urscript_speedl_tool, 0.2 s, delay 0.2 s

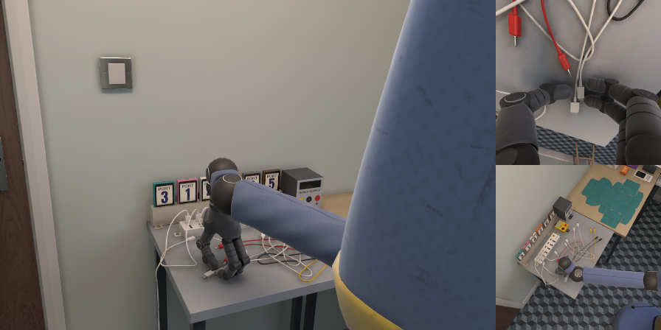R -48 599 942, 0 100 -1, 72 0 -69, 20, tips 0 -22 158, 15 21 160, -15 21 160. Base. Camera 602, 1 31 95, 100 -4 0

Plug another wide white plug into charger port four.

speedl(in_tool([0.002, 0.001, -0.001, 0.00, 0.00, 0.00]), a=5)
rq_move(221)
set_thumb([0.000, 0.000, 0.000])
set_index([0.000, 0.000, 0.000])
set_middle([0.000, 0.000, 0.000])
set_base([0.000, 0.000, 0.00])
